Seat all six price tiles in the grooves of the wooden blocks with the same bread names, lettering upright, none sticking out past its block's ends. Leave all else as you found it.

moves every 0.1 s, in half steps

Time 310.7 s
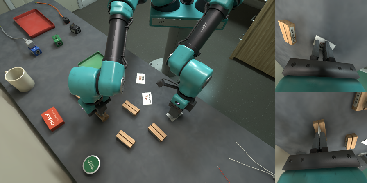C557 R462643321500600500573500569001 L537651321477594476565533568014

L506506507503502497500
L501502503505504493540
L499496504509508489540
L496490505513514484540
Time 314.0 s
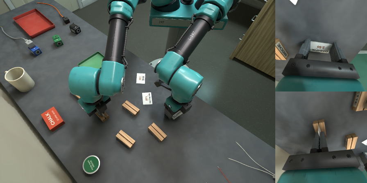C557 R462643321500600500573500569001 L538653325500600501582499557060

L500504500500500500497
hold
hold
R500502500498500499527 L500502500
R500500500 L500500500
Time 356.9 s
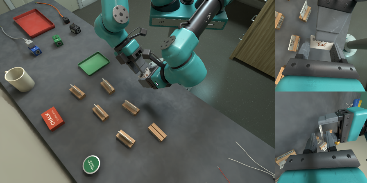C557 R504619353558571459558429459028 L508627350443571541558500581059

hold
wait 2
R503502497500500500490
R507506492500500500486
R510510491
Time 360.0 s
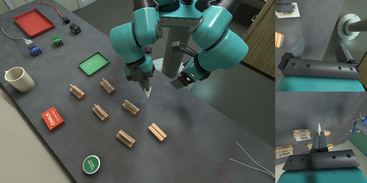C557 R510625334532588466592463491001 L544621347466591524558500581094

R522522425497454557500 L626490497476500464500
R519520426500454554500 L619492498477500467500
R519520426502452553500 L607492498480500470500
R519520426507452552500 L588492497484500476500
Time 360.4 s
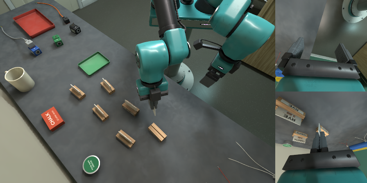C557 R514629317506596473596502526001 L570619346489599508558500581094

R521522427511454552500 L572494497487500480500
R517522438511460543500 L548496498491500485500
R512522449510466534500 L529498499495500491500
R509520463509476525500 L513498501
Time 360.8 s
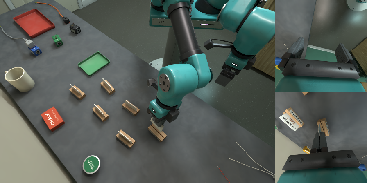C557 R518634303482596479579527556001 L581617346499600501558500581094

R507520477507486516500
R501514487
R500508496
R500504500
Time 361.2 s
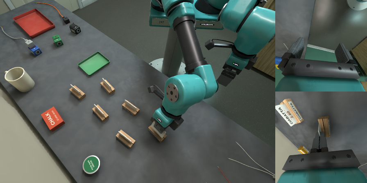C557 R518637300476595480573531561001 L582617346500600501558500581094

R500502500
hold
hold
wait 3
R505504504500498500500
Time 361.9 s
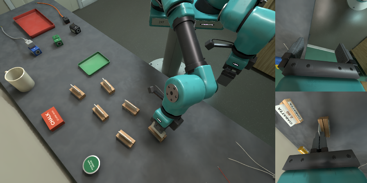C557 R518637300476595480573531561001 L582617346500600501558500581094

R509506510498494499500
R508506507
R503506503
R500508500 L501500498
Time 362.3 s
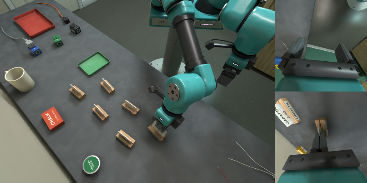C557 R520638302477595479571531563001 L582617346500600501558500581094

R498506499
R500506500
R502506501
hold
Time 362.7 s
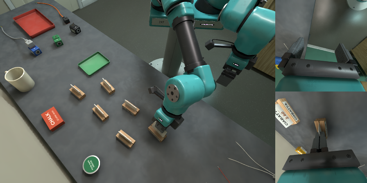C557 R520640302477595479571531563001 L582617345500600501558500581094

R500502500
R500502500504500495500
R498504499511500489500
R496504499515500484500
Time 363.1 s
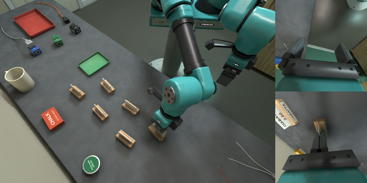C557 R520640302482597484573524564001 L582617345500600501558500581094

R497504497516500483512
R499504497512500487500
hold
hold
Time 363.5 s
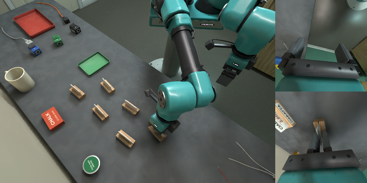C557 R519641301490599490574514565013 L582617346500600501558500581094

hold
R497498497497500501500
R492494493
R492496493497500503500
R493502495
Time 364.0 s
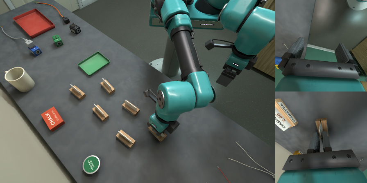C557 R518640300488599489574516565013 L582617345500600501558500581094

R495504496499500504500
R497506497
hold
R498500499
